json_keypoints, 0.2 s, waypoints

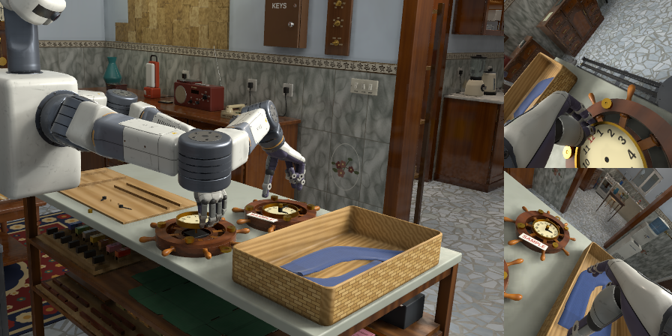R 522 -399 203, 0 0 -100, 100 0 0, 96, tips 15 -13 123, 24 106 124, 7 106 126, -9 40 66, -21 39 59. L 429 -201 77, 4 12 -99, 37 92 13, 0, tips 15 -42 124, 21 -54 125, 4 -53 125, -12 -48 121, -28 -51 110. Base. Camera -479 -1292 599, 68 69 -25, 71 -70 3
{"right": {"points": [522.2, -398.8, 322.5, 464.5, -399.0, 202.4, 580.5, -398.7, 202.7], "thumb": [15.1, -12.5, 122.8], "index": [24.0, 105.8, 124.3], "middle": [6.7, 106.1, 125.5], "ring": [-9.5, 40.1, 65.9], "little": [-21.5, 39.0, 59.4]}, "left": {"points": [424.4, -215.6, 196.4, 432.5, -191.7, 78.6, 425.2, -210.1, 76.1], "thumb": [14.5, -41.8, 124.0], "index": [20.8, -53.7, 125.1], "middle": [3.8, -53.2, 124.7], "ring": [-12.3, -47.5, 121.1], "little": [-27.9, -51.3, 109.7]}, "base": [0.0, 0.0, 0.000]}

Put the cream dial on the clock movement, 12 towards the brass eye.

{"right": {"points": [521.7, -398.4, 322.3, 464.0, -398.7, 202.2, 580.0, -398.3, 202.5], "thumb": [15.1, -12.6, 122.7], "index": [24.1, 105.8, 124.5], "middle": [6.6, 106.3, 125.5], "ring": [-9.5, 40.1, 66.0], "little": [-20.9, 39.5, 60.0]}, "left": {"points": [424.2, -219.4, 190.0, 432.4, -192.3, 72.9, 425.1, -210.7, 69.9], "thumb": [17.0, -74.1, 106.3], "index": [19.4, -33.0, 114.4], "middle": [4.3, -45.3, 121.1], "ring": [-11.5, -45.2, 120.0], "little": [-27.8, -51.3, 109.7]}}
